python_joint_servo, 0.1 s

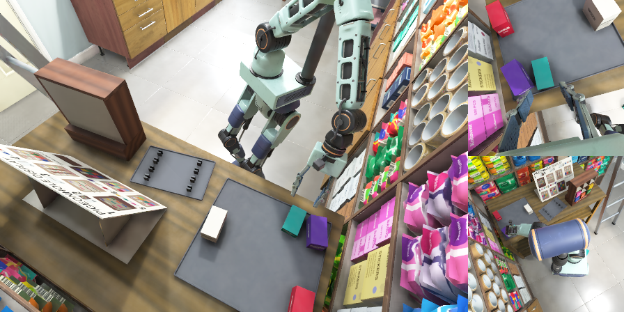R joints -88 37 -15 102 -15 27 60, 239 538 948, 32 19 -93, 49 -87 -1, 67. Torso joints 397. Base. Camera 669 684 1656, -35 -46 -82, -85 52 7
arm.servo_j([-1.534, 0.639, -0.266, 1.783, -0.259, 0.476, 1.040])
arm.gripper.move(0.067)
torso.move(0.397)
base.move(0.000, 0.000, 0.000)

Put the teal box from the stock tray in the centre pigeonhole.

arm.servo_j([-1.520, 0.647, -0.262, 1.779, -0.257, 0.470, 1.030])
